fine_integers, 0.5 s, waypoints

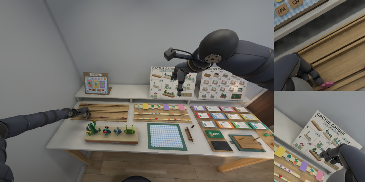R 487 -149 467, 0 0 -100, 100 0 0, 96, tips 15 -12 123, 21 106 124, 4 106 125, -13 107 122, -28 104 102. L 556 461 29, 0 -18 -98, -100 -9 1, 6, tips 15 -31 125, 15 -62 126, 6 -43 74, -10 -41 66, -21 -39 59. Base. Head 5 41. Camera 134 7 727, 75 6 -66, 8 -100 0
48686,-14892,46727,-22207,-22213,7,9600,1494,-1204,12306,2111,10564,12424,395,10632,12533,-1255,10668,12163,-2814,10436,10223,55650,46101,2920,22189,-20286,1828,587,1472,-3147,12480,1536,-6153,12576,592,-4315,7448,-1029,-4057,6608,-2133,-3915,5932,0,0,0,796,7192

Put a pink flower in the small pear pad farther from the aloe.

48660,-14925,46733,-22209,-22213,1,9600,1492,-1200,12307,2112,10562,12425,393,10631,12533,-1256,10666,12164,-2815,10434,10224,55666,46110,2700,22205,-20291,1844,43,1472,-3847,12480,1636,-5555,12577,567,-4324,7379,-1033,-4061,6627,-2091,-3920,5859,15,2,-5,818,7213
